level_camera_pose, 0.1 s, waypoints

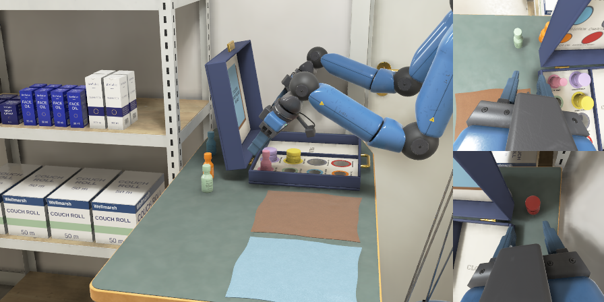R 173 546 2005, -62 79 -2, -4 0 100, 58. L 75 521 1511, -53 81 25, 43 0 90, 40. Base. Camera 661, -1 33 94, 100 2 0
R543636751438579498496500600058 L519630628447581525543500590040 B500500500

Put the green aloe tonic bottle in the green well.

R543636751439579498497500600058 L516630625448582524542500591040
